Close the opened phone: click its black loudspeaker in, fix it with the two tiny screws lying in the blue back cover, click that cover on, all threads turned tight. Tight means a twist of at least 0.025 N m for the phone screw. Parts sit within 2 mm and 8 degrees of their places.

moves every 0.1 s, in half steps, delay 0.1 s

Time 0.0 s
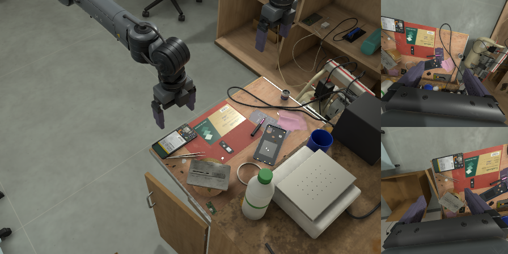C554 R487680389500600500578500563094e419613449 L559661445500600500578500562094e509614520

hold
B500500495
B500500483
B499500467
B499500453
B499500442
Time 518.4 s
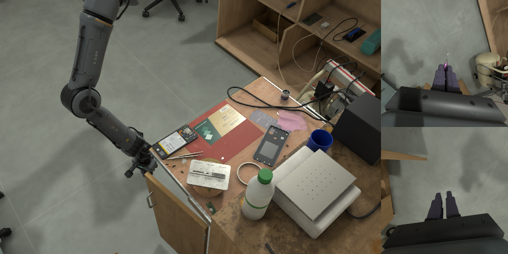C554 R448823419500600500411500546013e414685410 L515705586499600500600501498008e494618652

R500536500e499536498 L500536500e500536500
R500542500e500540500 L500540500e500542500
R500546500e503546503 L500546500e500544500
R500552500e506550508 L500552500e500548500
R500546500e504544505 L500546500e500544500
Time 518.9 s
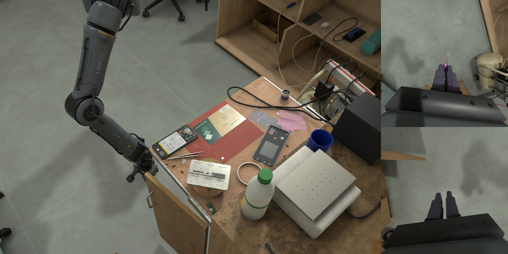C554 R448834419500600500411500546013e414696410 L515716586499600500600501498008e494628652

R501538502e500538500 L500538500e500538500
R499538498e499538498 L500538500e500538500
R499542498e501542502 L500542500e500540500
R500540500e500540500 L500540500e500540500
R501538502e500540500 L500540500e500540500
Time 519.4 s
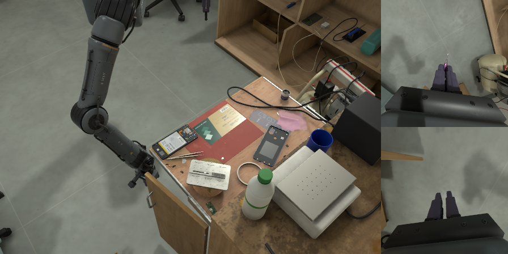C554 R448846419500600500411500546013e415708411 L515728586500600500600500498008e494640652

R502538499e499538498 L500538500e500538500
R499540498e500540500 L500540500e500540500
R499540498e500540500 L500538500e500540500
R500538500e500538500 L500538500e500538500
R501536502e500538500 L500538500e500538500
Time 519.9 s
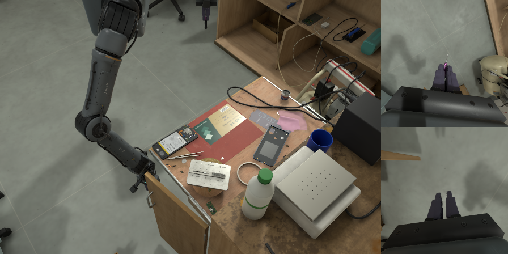C554 R448857419500600500411500546013e415719411 L515739586500600500600500498008e494651652

R500538500e500538500 L500538500e500538500
R500538500e500538500 L500536500e500538500
R500538500e500538500 L500536500e500538500
R500538500e499538498 L500538500e500538500
R500540500e500542500 L500542500e500540500
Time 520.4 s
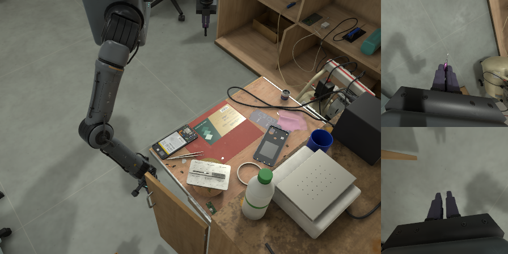C554 R448868419500600500411500546013e415730411 L515750586500600500600500498008e494661652

R500540500e500540500 L500540500e500540500
R500538500e500538500 L500538500e500540500
R500536500e499538498 L500536500e500538500
R500540500e500540500 L500540500e500538500
R500542500e501542502 L500542500e500542500
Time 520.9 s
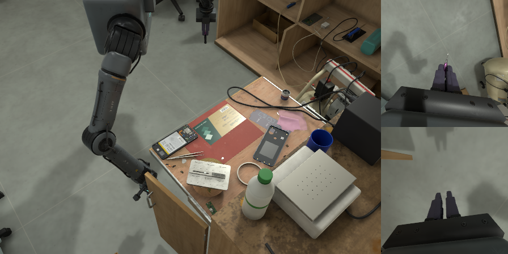C554 R448879419500600500411500546013e415741411 L515761586500600500600500498008e494672652

R500538500e500540500 L500538500e500540500
R500538500e500538500 L500538500e500538500
R500536500e500538497 L500536500e500536500
R500538500e502540499 L500538500e500540500
R500540500e500540500 L500538500e500540500
